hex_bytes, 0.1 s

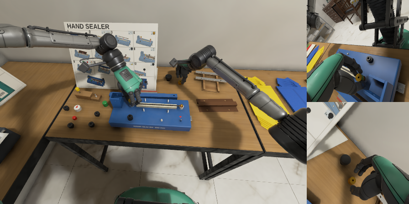R 137 455 506, 0 100 1, -19 -1 98, 33, tips 15 23 124, 24 71 125, 6 71 125, -10 40 66, -21 39 59. L -98 416 334, 0 100 0, -72 0 69, 19, tips 17 -29 125, 23 -62 125, 6 -63 125, -9 -41 57, -22 -41 52. Base. Head 4 43. Camera 495, -1 79 62, 100 1 0

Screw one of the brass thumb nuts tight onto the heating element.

800800800800800800A728008008008008008008008008008008008008008008008008008007F87FF80AC427FD8107FA8008008008007F27FF800800800800800800800800800800800
